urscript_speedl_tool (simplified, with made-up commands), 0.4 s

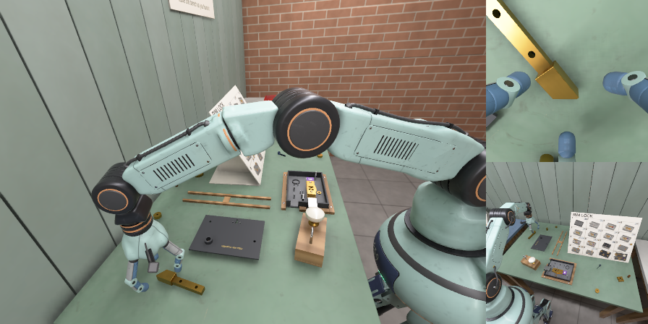R -235 479 336, 3 100 2, -100 3 -5, 73, tips 0 -45 147, 39 22 147, -39 22 147. Base. Camera 524, -3 49 87, 100 6 0

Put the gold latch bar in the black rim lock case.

speedl(in_tool([-0.002, 0.003, 0.050, 0.01, 0.03, -0.02]), a=5)
rq_move(123)
set_thumb([0.000, 0.000, 0.000])
set_index([0.000, 0.000, 0.000])
set_middle([0.000, 0.000, 0.000])
set_base([0.000, 0.000, 0.000])
